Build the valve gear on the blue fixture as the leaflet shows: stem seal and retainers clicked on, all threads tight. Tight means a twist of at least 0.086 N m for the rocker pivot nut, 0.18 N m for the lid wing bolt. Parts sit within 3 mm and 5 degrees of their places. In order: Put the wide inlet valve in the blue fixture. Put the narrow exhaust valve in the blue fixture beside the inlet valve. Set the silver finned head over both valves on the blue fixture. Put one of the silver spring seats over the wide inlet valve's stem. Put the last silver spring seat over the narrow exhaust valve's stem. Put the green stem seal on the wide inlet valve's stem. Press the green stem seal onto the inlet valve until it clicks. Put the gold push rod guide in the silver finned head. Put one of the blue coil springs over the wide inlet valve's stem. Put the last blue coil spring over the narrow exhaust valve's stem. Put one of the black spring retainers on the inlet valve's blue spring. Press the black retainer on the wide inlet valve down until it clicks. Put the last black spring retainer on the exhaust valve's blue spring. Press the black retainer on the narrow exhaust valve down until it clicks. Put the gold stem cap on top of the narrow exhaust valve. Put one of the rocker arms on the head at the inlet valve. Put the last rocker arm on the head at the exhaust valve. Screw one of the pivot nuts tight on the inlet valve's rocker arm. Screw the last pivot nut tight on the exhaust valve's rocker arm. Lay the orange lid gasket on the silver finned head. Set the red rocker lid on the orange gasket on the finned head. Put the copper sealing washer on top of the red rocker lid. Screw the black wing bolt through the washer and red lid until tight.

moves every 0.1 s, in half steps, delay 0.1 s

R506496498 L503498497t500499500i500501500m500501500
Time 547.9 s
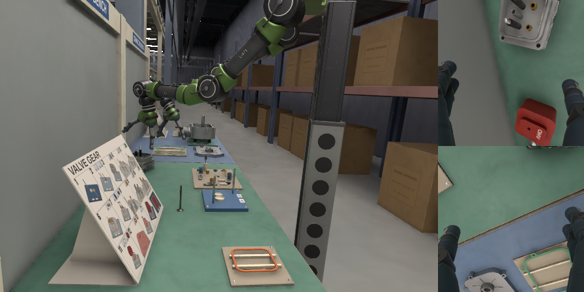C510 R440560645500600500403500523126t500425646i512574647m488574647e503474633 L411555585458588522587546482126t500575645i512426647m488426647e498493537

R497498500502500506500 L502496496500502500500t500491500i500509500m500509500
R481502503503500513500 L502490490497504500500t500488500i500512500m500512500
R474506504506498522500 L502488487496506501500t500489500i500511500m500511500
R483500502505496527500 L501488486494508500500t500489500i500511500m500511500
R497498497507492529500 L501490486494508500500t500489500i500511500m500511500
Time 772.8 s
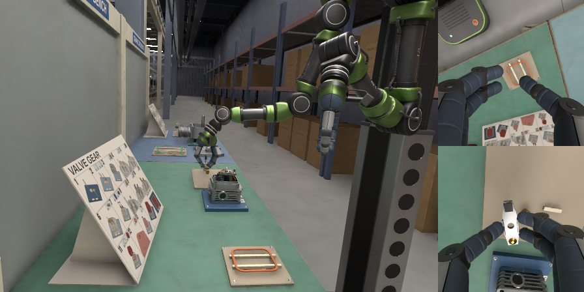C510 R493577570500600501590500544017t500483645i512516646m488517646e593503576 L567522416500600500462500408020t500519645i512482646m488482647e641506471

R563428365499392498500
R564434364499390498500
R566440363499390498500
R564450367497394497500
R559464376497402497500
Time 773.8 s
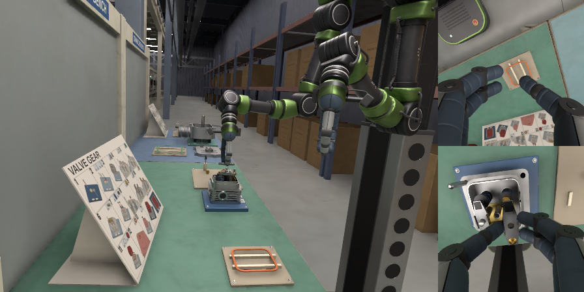C510 R514561526500600501488499599017t500483645i512516646m488517646e595504568 L566522416500600500462500408020t500519645i512482646m488482647e640506471

hold
hold
R501506502
R500514500498498501500
R500520500
R500522500
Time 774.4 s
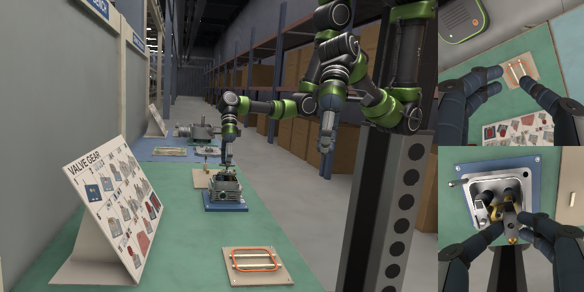C510 R514563526500600500488500599017t500483645i512516646m488517646e595504568 L566522416500600500462500408020t500519645i512482646m488482647e641506471

R503522500500500500500
R503520500
hold
R501506502
hold
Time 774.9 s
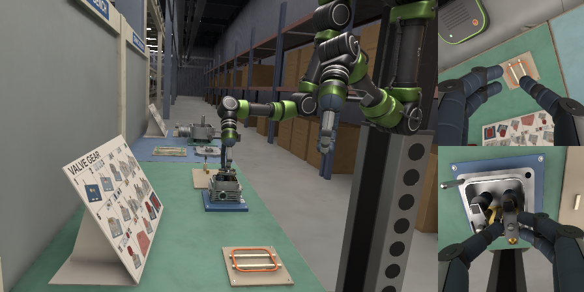C510 R514567526500600500487500599017t500483645i512516646m488517646e595504568 L566522416500600500462500408020t500519645i512482646m488482647e640506471

hold
hold
Rt500502500i500498500m500498500
Rt500501500i500499500m500499500
Rt500498500i500502500m500502500
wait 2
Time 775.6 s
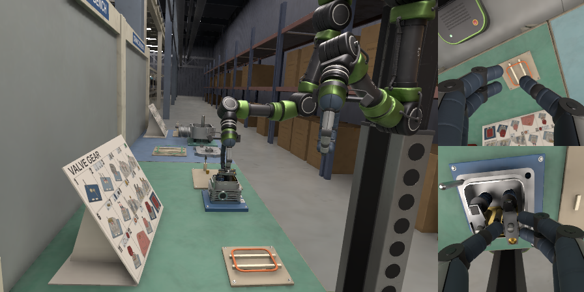C510 R514567526500600500487500599019t500481645i512517647m488518647e595504568 L566522416500600500462500408020t500519645i512482646m488482647e640506471

hold
R503492500i500501500
R503478500t500499500i500501500
R503458500
R501442502m500501500
R501446502
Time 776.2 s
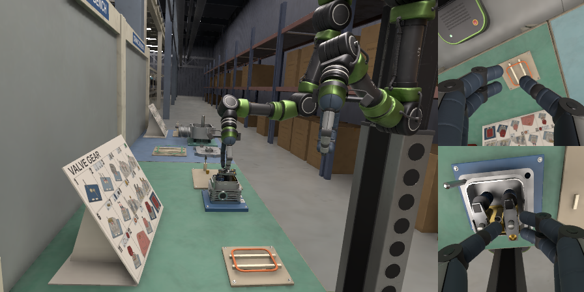C510 R514565526500600500487500599022t500480645i512519647m488519647e595504568 L566522416500600500462500408020t500519645i512482646m488482647e640506471

R501464502
hold
hold
hold
B499499500
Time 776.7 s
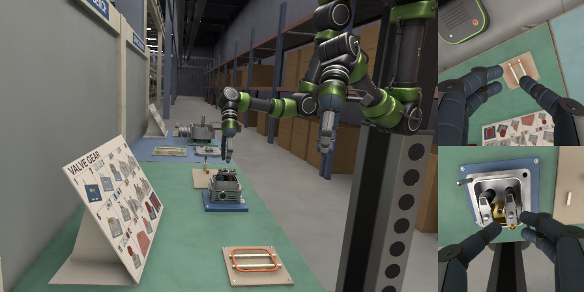C510 R514558526500600500487500599023t500480645i512519647m488520647e595504568 L566522416500600500462500408020t500519645i512482646m488482647e640506471

B495492500
B487480500
B478466500
B472458500
B472457499
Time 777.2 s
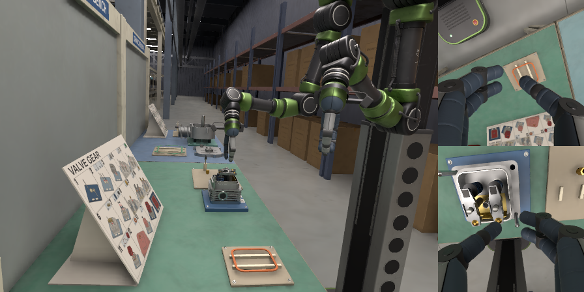C510 R518558534500600501487499599023t500480645i512519647m488520647e599504576 L571523425500600500462500408020t500519645i512482646m488482647e645506478

B476463499
B483474500
hold
hold
R494502484
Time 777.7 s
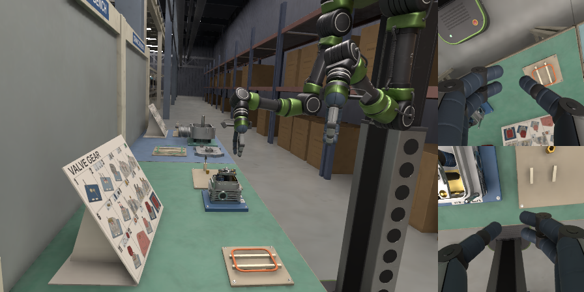C510 R527557552500600499487501599023t500480645i512519647m488520647e607504593 L579521443499600499461499408020t500519645i512482646m488482647e652506496

hold
hold
hold
hold
hold
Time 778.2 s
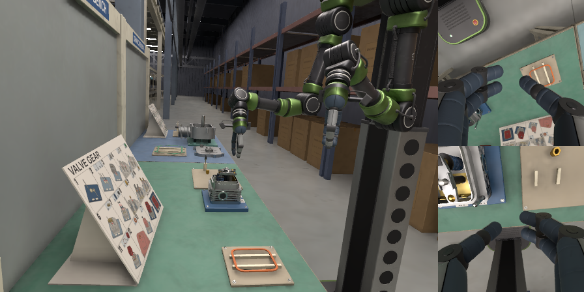C510 R526558550500600500487500599023t500480645i512519647m488520647e607504592 L578522441500600500462500408020t500519645i512482646m488482647e652506495

hold
hold
hold
hold
hold
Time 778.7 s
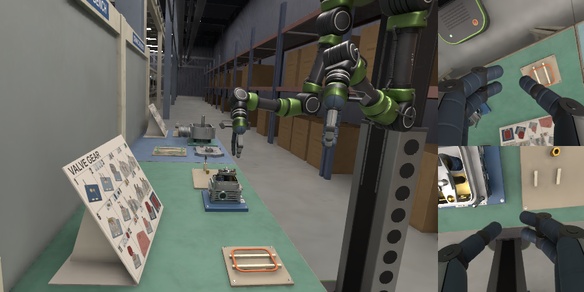C510 R526558550500600500487500599023t500480645i512519647m488520647e607504592 L578522440500600500461500408020t500519645i512482646m488482647e652506495

R498498510500474503500
R489498515498446507500
R482502519497420518500
R480508520495408528500
R482514521497404540500
